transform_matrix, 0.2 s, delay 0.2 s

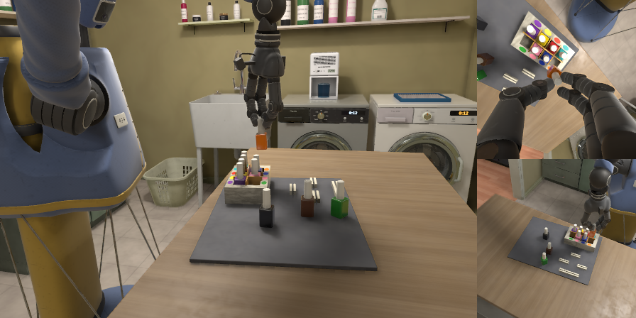R 587 -290 182, -5 11 -99, -41 90 12, 6, tips 0 -14 176, 15 16 178, -15 12 176. Base. Camera 506 -1176 348, 1 96 -29, 100 -2 -3
matrix: -0.911 -0.411 -0.046 0.587 -0.413 0.904 0.112 -0.290 -0.005 0.121 -0.993 0.182; gripper: 0.006; thumb: 0.000 -0.014 0.176; index: 0.015 0.016 0.178; middle: -0.015 0.012 0.176
base: 0.000 0.000 0.000

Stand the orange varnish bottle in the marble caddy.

matrix: -0.910 -0.412 -0.049 0.584 -0.415 0.901 0.125 -0.282 -0.007 0.134 -0.991 0.141; gripper: 0.000; thumb: 0.000 -0.011 0.174; index: 0.015 0.012 0.176
